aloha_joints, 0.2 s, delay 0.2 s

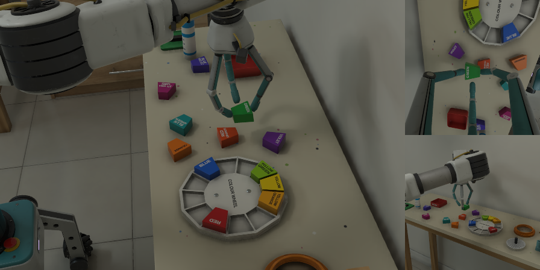R joints 116 41 -110 78 -80 79 64, 679 -210 853, 10 0 -100, -86 50 -8, 37, tips 0 -27 199, 23 15 199, -19 11 198. Torso joints 220. Camera 459 -1030 1513, 13 75 -65, 97 -22 -6
[2.023, 0.718, -1.923, 1.358, -1.388, 1.376, 1.118, 0.21, 0.000, -0.027, 0.199, 0.023, 0.015, 0.199, -0.019, 0.011, 0.198, 0.220]

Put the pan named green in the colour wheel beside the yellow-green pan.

[1.970, 1.002, -1.857, 1.423, -1.367, 1.347, 0.050, 0.13, 0.000, -0.023, 0.199, 0.020, 0.009, 0.198, -0.018, 0.011, 0.198, 0.219]
